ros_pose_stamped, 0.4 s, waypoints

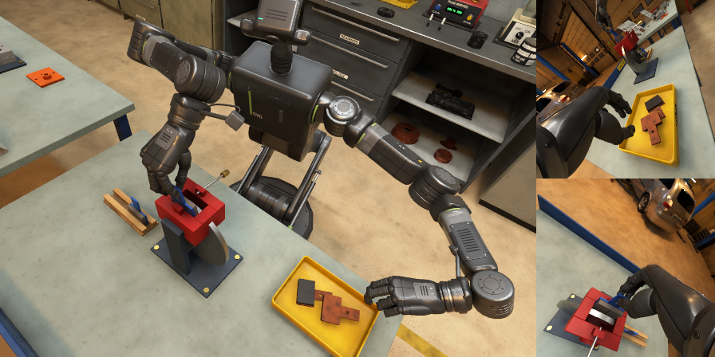R 598 37 327, 0 3 -100, 99 -15 0, 0, tips 16 39 124, 24 52 125, 6 52 124, -10 43 56, -22 42 51. L 495 507 141, 14 -34 -93, -35 86 -37, 21, tips 15 -29 124, 24 -65 125, 6 -65 125, -10 -40 66, -21 -39 60. Base. Camera 882 351 828, -62 -25 -74, -48 87 10
right_pose: {position: {x: 0.5982, y: 0.0367, z: 0.3268}, orientation: {x: -0.758, y: -0.652, z: -0.012, w: 0.010}}
right_gripper: {position: 0.0000}
right_thumb: {thumb_x: 0.0160, thumb_y: 0.0392, thumb_z: 0.1237}
right_index: {index_x: 0.0242, index_y: 0.0520, index_z: 0.1251}
right_middle: {middle_x: 0.0060, middle_y: 0.0525, middle_z: 0.1243}
right_ring: {ring_x: -0.0104, ring_y: 0.0425, ring_z: 0.0558}
right_little: {little_x: -0.0219, little_y: 0.0417, little_z: 0.0508}
left_pose: {position: {x: 0.4950, y: 0.5067, z: 0.1409}, orientation: {x: -0.190, y: 0.963, z: -0.186, w: 0.036}}
left_gripper: {position: 0.0206}
left_thumb: {thumb_x: 0.0148, thumb_y: -0.0289, thumb_z: 0.1243}
left_index: {index_x: 0.0236, index_y: -0.0645, index_z: 0.1251}
left_middle: {middle_x: 0.0064, middle_y: -0.0645, middle_z: 0.1250}
left_ring: {ring_x: -0.0099, ring_y: -0.0403, ring_z: 0.0659}
left_little: {little_x: -0.0215, little_y: -0.0394, little_z: 0.0597}
base: {forward: 0.0000, left: 0.0000, turn_left: 0.000}

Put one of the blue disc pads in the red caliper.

right_pose: {position: {x: 0.5941, y: 0.0371, z: 0.3104}, orientation: {x: -0.758, y: -0.652, z: -0.013, w: 0.010}}
right_thumb: {thumb_x: 0.0250, thumb_y: 0.0851, thumb_z: 0.0932}
right_index: {index_x: 0.0155, index_y: 0.0243, index_z: 0.1073}
right_middle: {middle_x: 0.0040, middle_y: 0.0285, middle_z: 0.1072}
right_ring: {ring_x: -0.0106, ring_y: 0.0428, ring_z: 0.0555}
right_little: {little_x: -0.0214, little_y: 0.0413, little_z: 0.0510}
left_pose: {position: {x: 0.4945, y: 0.5068, z: 0.1412}, orientation: {x: -0.190, y: 0.963, z: -0.186, w: 0.036}}
left_thumb: {thumb_x: 0.0147, thumb_y: -0.0290, thumb_z: 0.1243}
left_index: {index_x: 0.0237, index_y: -0.0652, index_z: 0.1249}
left_middle: {middle_x: 0.0064, middle_y: -0.0653, middle_z: 0.1250}
left_ring: {ring_x: -0.0099, ring_y: -0.0403, ring_z: 0.0660}
left_little: {little_x: -0.0213, little_y: -0.0395, little_z: 0.0593}
